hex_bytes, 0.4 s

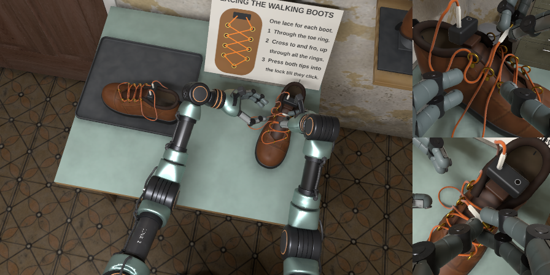R 272 1226 543, -15 86 50, 94 -3 35, 0, tips 0 -7 145, 12 7 147, -12 2 145. L 190 1254 582, 90 43 -3, 0 -6 -100, 36, tips 0 27 145, 12 -26 147, -12 -26 147. Base. Camera 2144, 1 93 36, 100 -1 0

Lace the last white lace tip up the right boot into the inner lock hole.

7F881C81DBCBAC3A28FFF8008008008008008008008008009C38627E78FC64FBD4B6C800800800800800800800800800800800800
